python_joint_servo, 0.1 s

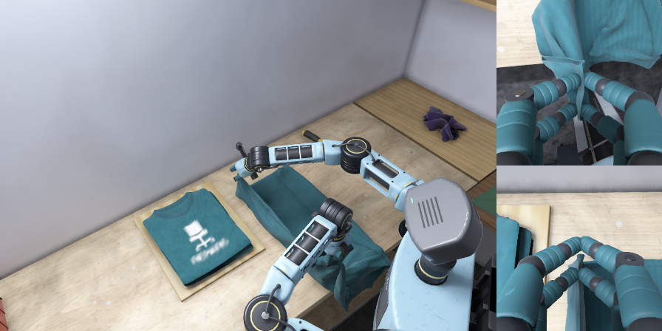R joints 92 36 -97 62 -119 63 -26, 719 -324 1010, 55 -26 -79, -47 -88 -3, 0, tips 19 -3 131, 19 6 133, -19 6 130, -19 -7 130. L joints 96 7 -79 112 -78 91 -16, 275 -82 1071, -7 -12 -99, -54 -83 14, 0, tips 19 10 129, 19 -6 127, -19 -9 128, -19 7 128. Torso joints 717. Base. Camera 193 542 2049, 35 -62 -71, -89 -44 -5
right.servo_j([1.602, 0.625, -1.695, 1.088, -2.068, 1.108, -0.453])
right.gripper.move(0.000)
right.move_thumb(0.019, -0.003, 0.131)
right.move_index(0.019, 0.006, 0.133)
right.move_middle(-0.019, 0.006, 0.130)
right.move_ring(-0.019, -0.007, 0.130)
left.servo_j([1.678, 0.121, -1.378, 1.954, -1.366, 1.583, -0.284])
left.gripper.move(0.000)
left.move_thumb(0.019, 0.010, 0.129)
left.move_index(0.019, -0.006, 0.127)
left.move_middle(-0.019, -0.009, 0.128)
left.move_ring(-0.019, 0.007, 0.128)
torso.move(0.717)
base.move(0.000, 0.000, 0.000)

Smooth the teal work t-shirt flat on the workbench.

right.servo_j([1.595, 0.659, -1.701, 1.113, -2.073, 1.105, -0.454])
right.move_thumb(0.019, 0.021, 0.115)
right.move_index(0.019, -0.031, 0.104)
right.move_middle(-0.019, -0.024, 0.108)
right.move_ring(-0.019, 0.024, 0.108)
left.servo_j([1.640, 0.067, -1.384, 1.935, -1.401, 1.531, -0.398])
left.move_thumb(0.019, -0.009, 0.119)
left.move_index(0.019, 0.018, 0.112)
left.move_middle(-0.019, 0.017, 0.112)
left.move_ring(-0.019, -0.019, 0.112)
